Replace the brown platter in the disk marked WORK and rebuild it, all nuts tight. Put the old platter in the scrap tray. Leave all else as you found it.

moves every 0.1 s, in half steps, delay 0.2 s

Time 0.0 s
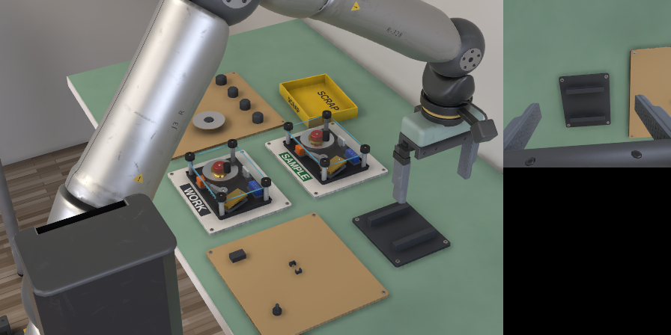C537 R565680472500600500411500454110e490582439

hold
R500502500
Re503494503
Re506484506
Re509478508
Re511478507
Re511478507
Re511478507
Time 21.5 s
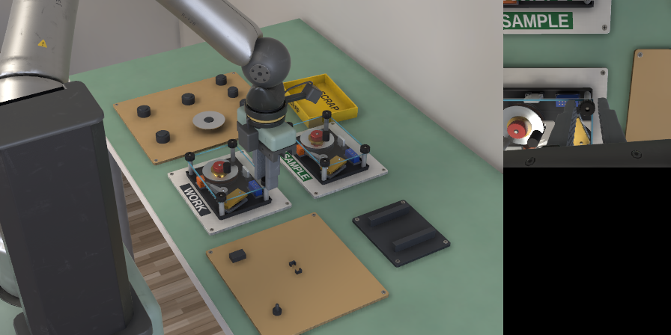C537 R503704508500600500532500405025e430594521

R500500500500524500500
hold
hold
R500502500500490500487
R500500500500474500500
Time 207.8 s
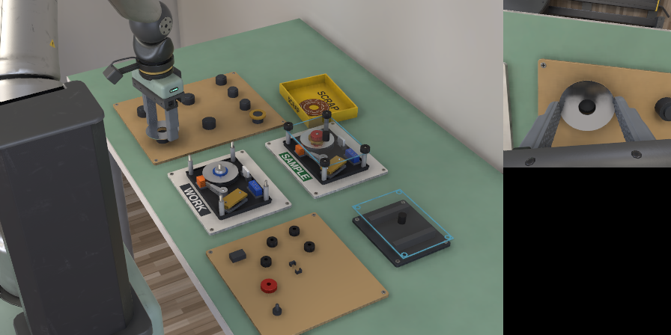C537 R454707557500600500438500579063e423579508

R560460434
R568482425e534474463
R573494421500500500500e539480470
R570500420e542484473
R567512423
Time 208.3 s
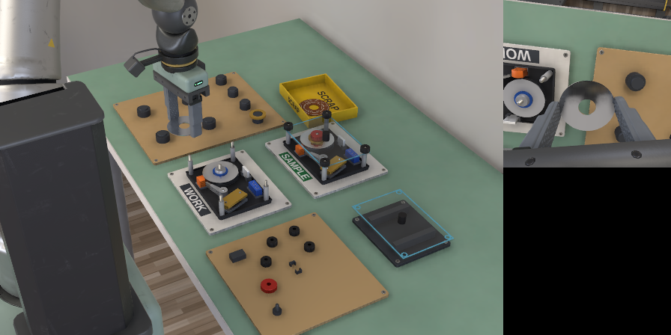C537 R470698539500600500438500579063e431569496

R561524431
R539532458
R516536484
R503524497
hold
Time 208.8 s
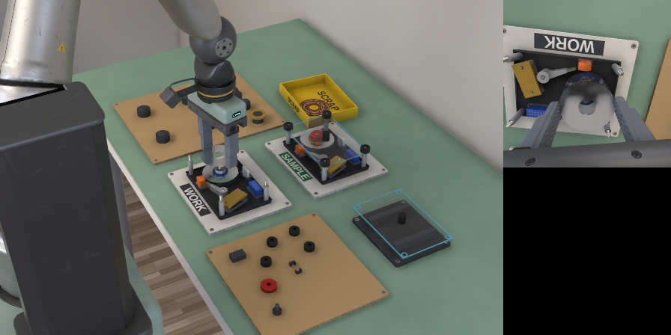C537 R483704524500600500438500579063e442570496

hold
hold
R500508500
R499516503
R499516503
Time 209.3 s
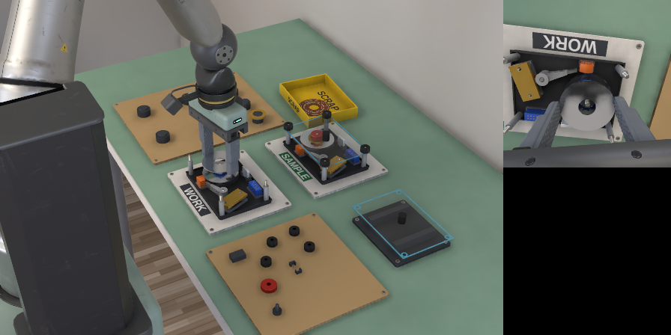C537 R483706524500600500438500579063e443571497

R500512500
R500510500
R500508500
R500504500
R500504500
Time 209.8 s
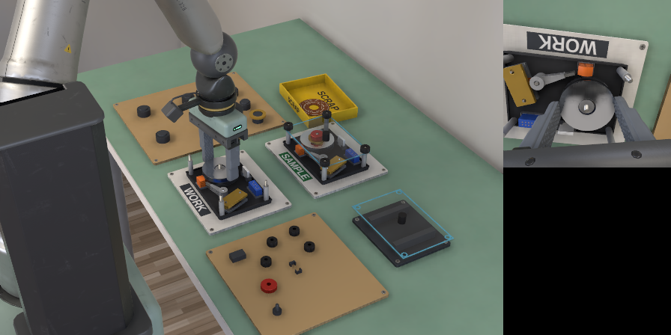C537 R483709525500600500438500579063e444573499

R500504500
hold
R500502500
hold
hold
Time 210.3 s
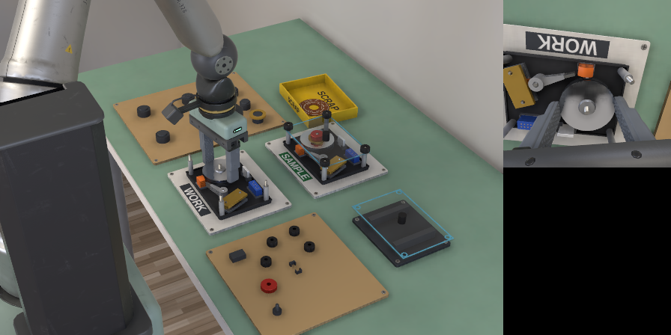C537 R483710524500600500438500579063e445573499

hold
R500500500500500500510
hold
hold
R498486501
R500464500
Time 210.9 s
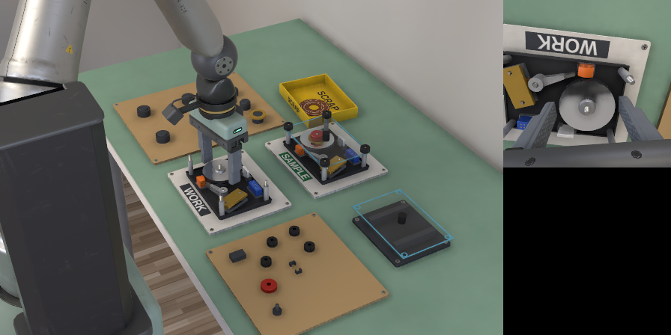C537 R483710524500600500438500579073e445573499

R505448515
R516444541500500500470
R527460575
R539482603
R544498620
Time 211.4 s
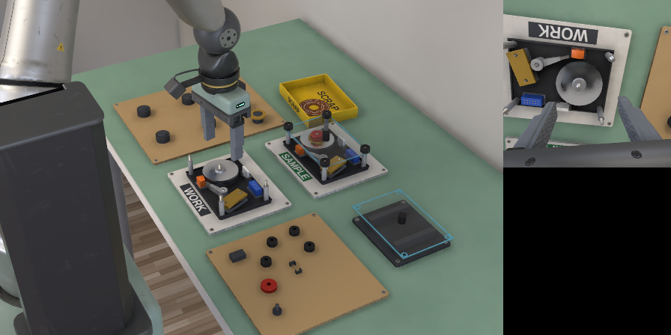C537 R486698533500600500438500579043e440571497

R546500624
R544510620
R541524617
R532538589
R518550547
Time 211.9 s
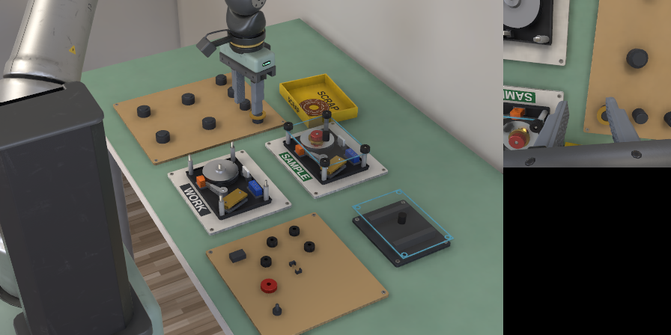C537 R498700566500600499438500579043e445589515

R508540516
R502520506
hold
hold
hold
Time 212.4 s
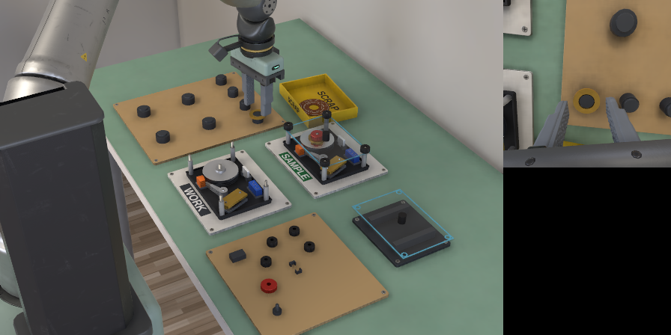C537 R500708573500600500438500579043e449597520

R500508500
R500516500
R502516499
R502510499
R500506500
hold
